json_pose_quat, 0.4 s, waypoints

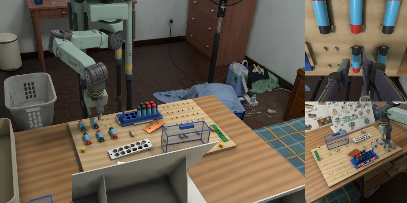R 728 -187 75, -26 -1 -97, 5 -100 -1, 22. Base. Camera 1818 -359 833, -79 31 -53, 34 94 4
{"arm": {"position": [0.728, -0.187, 0.075], "rotation": [0.000, -0.991, -0.024, 0.132], "gripper": 0.022}, "base": [0.000, 0.000, 0.000]}

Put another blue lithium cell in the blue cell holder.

{"arm": {"position": [0.728, -0.187, 0.043], "rotation": [-0.003, -0.991, -0.025, 0.129]}}
